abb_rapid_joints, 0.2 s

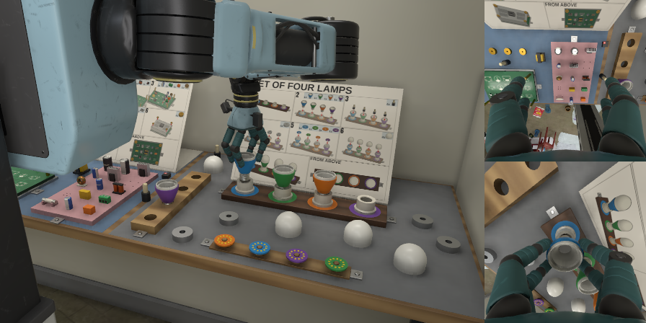R joints 82 38 -97 88 -96 78 -99, 513 -173 108, 0 0 -100, 86 -51 0, 38, tips 19 -27 130, 19 27 130, -19 27 131, -19 -28 131. L joints 94 54 -88 107 -86 94 -37, 461 217 248, 0 0 -100, 0 -100 0, 112, tips 19 66 131, 19 -66 131, -19 -66 131, -19 66 131. Torso joints 742. Base. Camera -360 -466 469, 88 30 -38, 33 -94 1
T_ROB_R: MoveAbsJ [82.1,38.3,-96.9,87.9,-95.9,78.2,-99.0], vmax, fine, tool0;
T_ROB_R: g_MoveTo 37.7;
T_ROB_R: Set_thumb [19.0,-26.9,130.2];
T_ROB_R: Set_index [18.6,27.1,130.4];
T_ROB_R: Set_middle [-18.6,27.1,130.8];
T_ROB_R: Set_ring [-18.6,-27.6,130.7];
T_ROB_L: MoveAbsJ [94.5,54.3,-88.4,107.4,-86.3,94.1,-36.7], vmax, fine, tool0;
T_ROB_L: g_MoveTo 111.7;
T_ROB_L: Set_thumb [18.6,66.1,131.0];
T_ROB_L: Set_index [18.6,-66.1,131.0];
T_ROB_L: Set_middle [-18.6,-66.1,131.0];
T_ROB_L: Set_ring [-18.6,66.1,131.0];
Set_torso [742.0];
Set_base [0.0,0.0,0.0];

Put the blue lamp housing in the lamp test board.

T_ROB_R: MoveAbsJ [80.8,38.1,-96.8,87.2,-96.9,77.2,-82.1], vmax, fine, tool0;
T_ROB_R: g_MoveTo 22.8;
T_ROB_R: Set_thumb [18.7,-15.5,127.6];
T_ROB_R: Set_index [18.6,8.1,124.8];
T_ROB_R: Set_middle [-18.6,8.2,125.1];
T_ROB_R: Set_ring [-18.6,-7.6,124.8];
Set_base [0.1,-0.1,0.0];
